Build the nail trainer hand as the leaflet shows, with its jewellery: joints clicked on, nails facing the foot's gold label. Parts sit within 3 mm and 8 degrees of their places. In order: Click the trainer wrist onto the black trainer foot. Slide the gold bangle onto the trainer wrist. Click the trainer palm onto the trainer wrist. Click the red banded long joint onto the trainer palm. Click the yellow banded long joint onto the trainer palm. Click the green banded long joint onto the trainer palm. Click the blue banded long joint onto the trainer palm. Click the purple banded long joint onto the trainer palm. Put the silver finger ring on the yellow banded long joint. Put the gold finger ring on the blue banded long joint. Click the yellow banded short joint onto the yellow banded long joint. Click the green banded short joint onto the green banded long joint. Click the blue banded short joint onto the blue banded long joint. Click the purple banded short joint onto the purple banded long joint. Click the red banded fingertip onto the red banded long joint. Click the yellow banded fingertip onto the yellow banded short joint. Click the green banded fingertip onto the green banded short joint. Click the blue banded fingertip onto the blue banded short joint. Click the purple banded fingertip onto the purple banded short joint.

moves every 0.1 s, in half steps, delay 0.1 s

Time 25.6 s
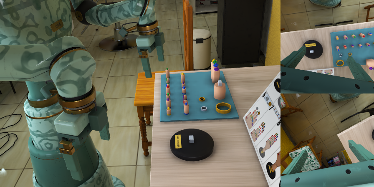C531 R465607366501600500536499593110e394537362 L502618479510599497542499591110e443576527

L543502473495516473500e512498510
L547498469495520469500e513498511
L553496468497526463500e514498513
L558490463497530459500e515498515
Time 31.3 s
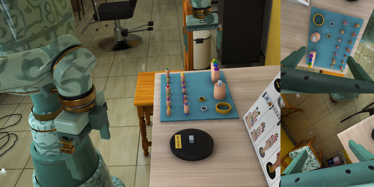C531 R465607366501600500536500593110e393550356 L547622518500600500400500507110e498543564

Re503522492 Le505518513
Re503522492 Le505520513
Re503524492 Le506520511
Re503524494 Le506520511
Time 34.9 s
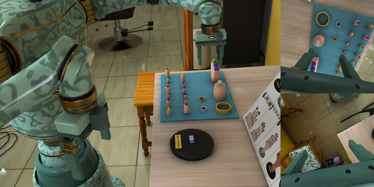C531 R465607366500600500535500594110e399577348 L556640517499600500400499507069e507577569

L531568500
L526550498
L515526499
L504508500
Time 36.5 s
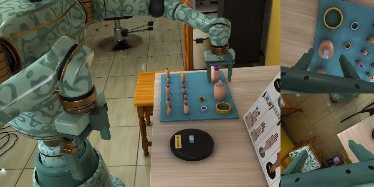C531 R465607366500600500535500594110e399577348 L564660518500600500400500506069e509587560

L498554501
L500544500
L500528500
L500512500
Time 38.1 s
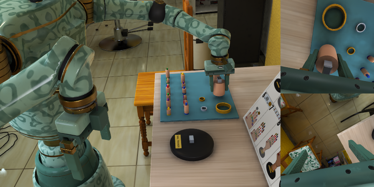C531 R465607366500600500535500594110e399577348 L563668516500600500400500505047e509591558

L446480413
L442486410
L442490409500502500500
L442494410
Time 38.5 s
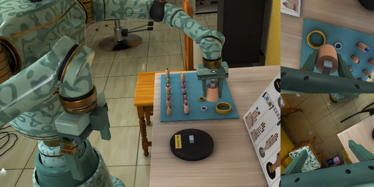C531 R465607366500600500535500594110e399577348 L552663497500600500400500505047e511589553

L442496410
L442498410
L442498410
L442500409498502501500
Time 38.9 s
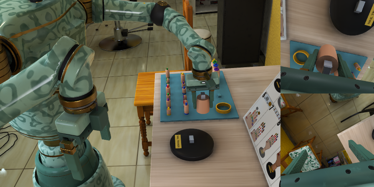C531 R465607366500600500535500594110e399577348 L540662477501600501400500506047e512590541

L445500411
L452500425e492514441
L463500445
L480500470
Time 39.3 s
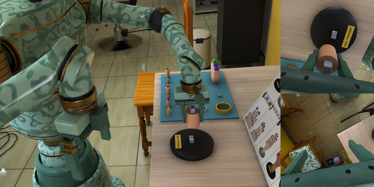C531 R465608366500600500535500594110e399577348 L528663459500600501400500507047e510592526

L494496489
hold
hold
L502506486
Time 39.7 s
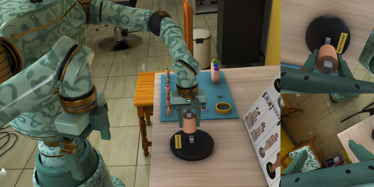C531 R465607366500600500535500594110e399577348 L525663454500600500400500507047e510592523

L503512471500498500500
L500514470
L499514480
L500516491
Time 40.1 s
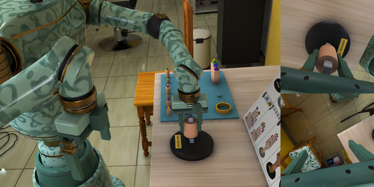C531 R465608366500600500535500594110e399577348 L526665450500600501400500506047e508594517

L501518497
L500522500
L497528504
L497526504
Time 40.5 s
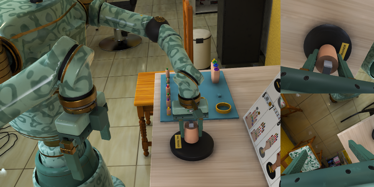C531 R465607366500600500535500594110e399577348 L526669448501600500400501506047e507596515

L497526504
L497528504501500502500
L497526504
hold
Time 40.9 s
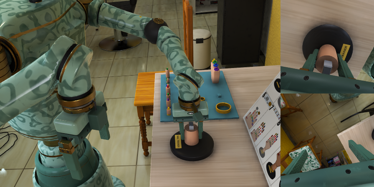C531 R465607366501600500535500594110e399577348 L526671448501600500400501506047e506597515

hold
L497510504
L497498504
L497494504
hold
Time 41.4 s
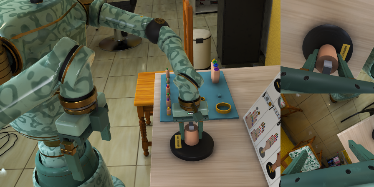C531 R465608366500600500535500594110e399577348 L526671448501600500400501506047e506597515

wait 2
L497496504
L497498504
hold
L497500504501500502513
hold
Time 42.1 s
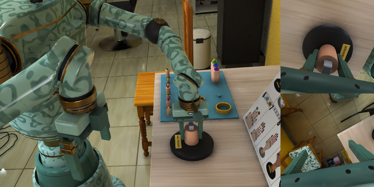C531 R465607366500600500535500594110e399577348 L526671448501600500400501506047e506597515

hold
hold
L500494500
L500474500
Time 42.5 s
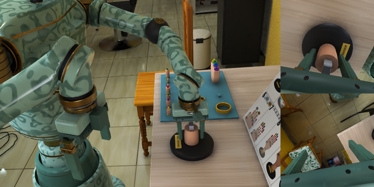C531 R465607366500600500535500594110e399577348 L526671449500600500400500506060e506597515

L498450501
L498428501
L500418504
L507432514
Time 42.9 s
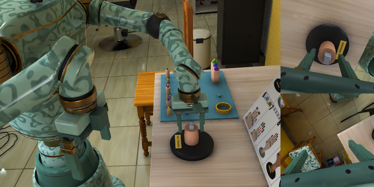C531 R465607366500600500535500594110e399577348 L526661449500600500400500506060e508591517

L521452527
L537478546
L551500564500500500519
L557518572
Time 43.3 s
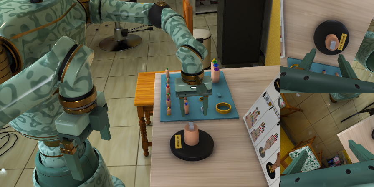C531 R465607366500600500535500594110e399577348 L531650454500600500400500506060e511584523

L558528573
L557536572e501522542
L557538572e500526538
L556542570502500499500
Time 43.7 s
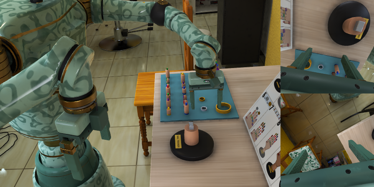C531 R465607366500600500535500594110e399577348 L544656470500600500400500506079e512587534

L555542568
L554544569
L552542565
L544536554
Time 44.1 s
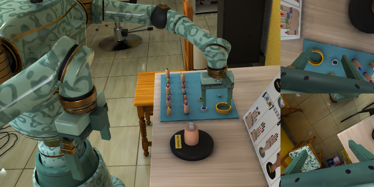C531 R465607366500600500535500594110e399577348 L556666486499600500400499506079e512592539

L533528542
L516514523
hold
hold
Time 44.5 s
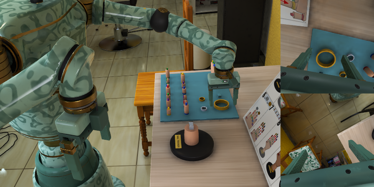C531 R465607366500600500535500594110e399577348 L563672495500600500400500506079e511595539

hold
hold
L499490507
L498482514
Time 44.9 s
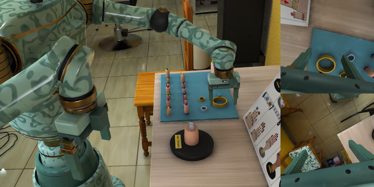C531 R465607366500600500535500594110e399577348 L563672495500600500400500506079e511595539

L498488530
L496502540
L498512544
L497512538
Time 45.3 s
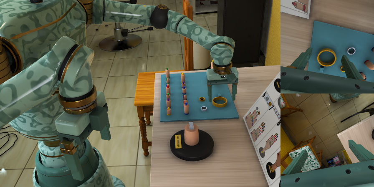C531 R465607366500600500535500594110e399577348 L563670501500600500400500506079e511594546

L497506524
L497502508500502500500
hold
hold
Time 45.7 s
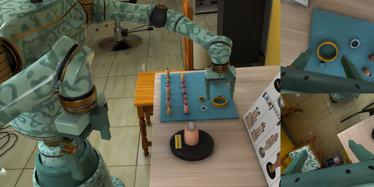C531 R465607366500600500535500594110e399577348 L562672506500600500400500507079e510594550

L500516500
L500530500
L497524499
L497510499
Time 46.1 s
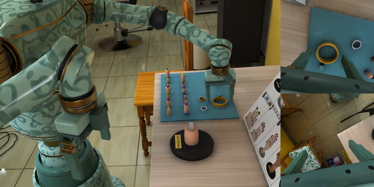C531 R465607366500600500535500594110e399577348 L562676506500600500400500507079e510596549

L500504500
L500500500
hold
hold
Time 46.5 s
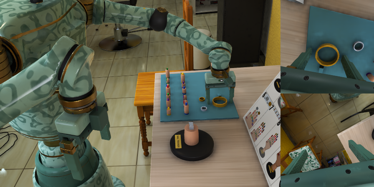C531 R465607366500600500535500594110e399577348 L562677506500600500400500507079e510597548

L500498500500500500460
L500498500500500500460
L498500501500500500460
L498500501500500500490
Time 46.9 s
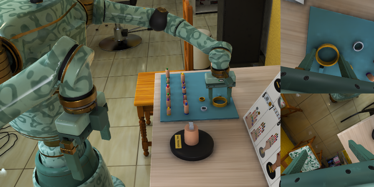C531 R465607366500600500535500594110e399577348 L562677506500600500400500507058e510597548

L498496501500500500490
L498482501500500500490
L498462496
L488442481
L474432464
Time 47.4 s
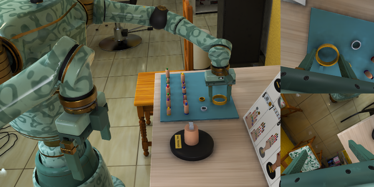C531 R465607366500600500535500594110e399577348 L562673506500600500400500507058e510595550

L461436446
L453444430
L448454421498498501500
L445462420
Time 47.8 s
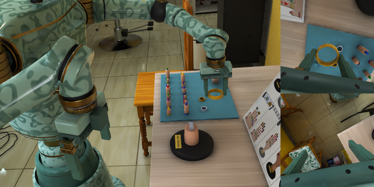C531 R465607366500600500535500594110e399577348 L555660494500600500400500507058e512588549

L443468417
L443476417
L444480414
L444484414
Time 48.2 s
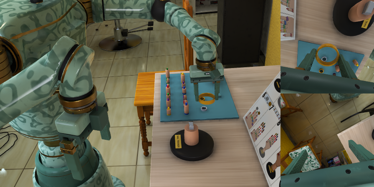C531 R465607366500600500535500594110e399577348 L543653476500600500400500506058e513585540

L443492415e494508436
L444498418500498500500
L453504432
L464508449
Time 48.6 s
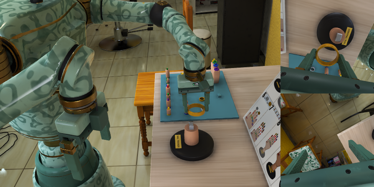C531 R465607366500600500535500594110e399577348 L531651457500600501400500505058e511586525

L481508472
L494502492
L498498501498500501500
hold
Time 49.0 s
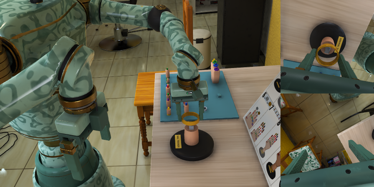C531 R465607366500600500535500594110e399577348 L526653450500600500400500505058e510587519

L500502500
L502512495
L502526490
L500538491
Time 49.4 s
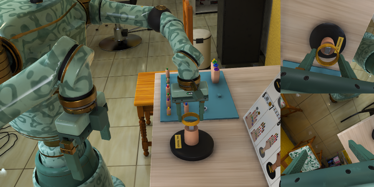C531 R465607366500600500535500594110e399577348 L526654449500600500400500505058e510587519

L501546497
L500548500
L500544500
L500540500
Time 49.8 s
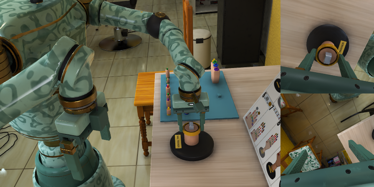C531 R465607366500600500535500594110e399577348 L526664448500600500400500505058e508593516

L498534501
L498528501
L498522501
L500512500
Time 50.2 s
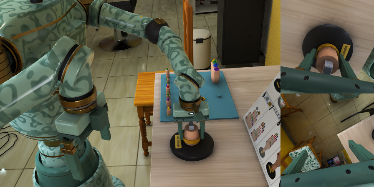C531 R465607366500600500535500594110e399577348 L526672448500600500400500505058e506598515

hold
hold
hold
L498498501500500500513
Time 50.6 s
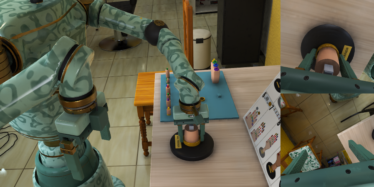C531 R465607366500600500535500594110e399577348 L526674448500600500400500505058e506599514

hold
hold
hold
L501486502
L501462502
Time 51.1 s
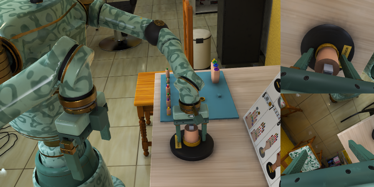C531 R465607366500600500535500594110e399577348 L526673448500600500400500505071e506599515

L498438501
L498424501
L504424512
L510434528
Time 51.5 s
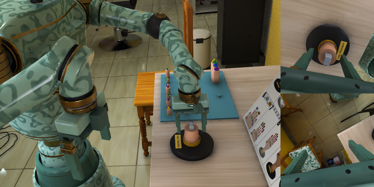C531 R465607366500600500535500594110e399577348 L526661448500600500400500505071e508591517

L519448551e515474551
L529460573e515482569
L534470588
L536478592
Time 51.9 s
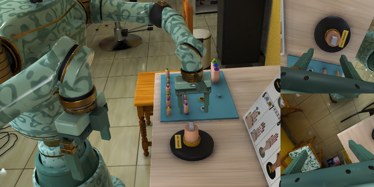C531 R465607366500600500535500594110e399577348 L531649459500600500400500505071e512585528

L536484592500502500477
L536488592
L537492593503500501500
L537496593
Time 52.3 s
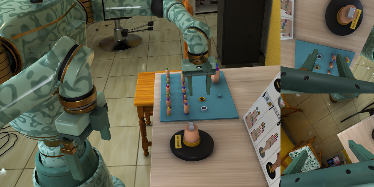C531 R465607366500600500535500594110e399577348 L539645479500600499400501506048e513581546

L538498595
L537498593
L537498593
L537500593
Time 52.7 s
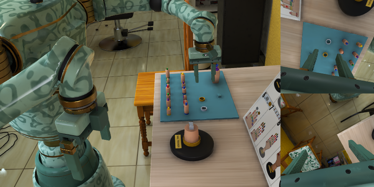C531 R465607366500600500535500594110e399577348 L547645500500600500400500506048e510580561

L537504593502502499500
L537506593
L537506593
L536506592
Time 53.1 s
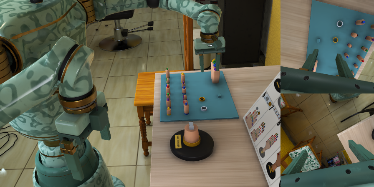C531 R465607366500600500535500594110e399577348 L555646520500600500400500507048e506579572

L536508592
L536512592
L532514583
L526512568
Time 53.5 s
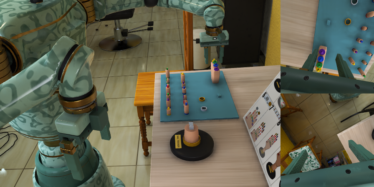C531 R465607366500600500535500594110e399577348 L563648541500600499400500507048e503580578

L516508544
hold
hold
L500498500
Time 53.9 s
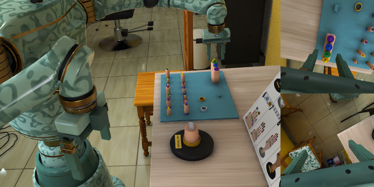C531 R465607366500600500535500594110e399577348 L567650551500600499400500507048e502581579

hold
hold
L497522499
L497548499
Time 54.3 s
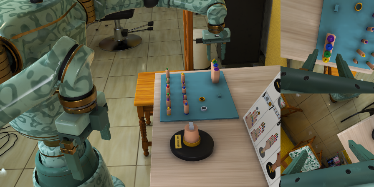C531 R465607366500600500535500594110e399577348 L567650551500600500400500507048e502581579

L499560498500498500500
L499560498
L497554499
L498544501
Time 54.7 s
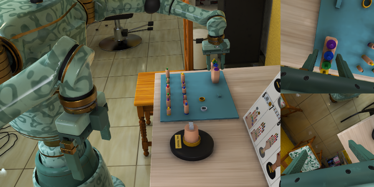C531 R465607366500600500535500594110e399577348 L567664551500600500400500506048e503586576

L500526500
L500512500
hold
hold
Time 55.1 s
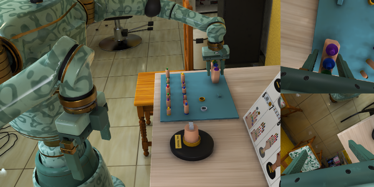C531 R465607366500600500535500594110e399577348 L567669551500600500400500506048e503590575

L498498501500500500460
L498498501500500500460
L500498500500500500460
hold
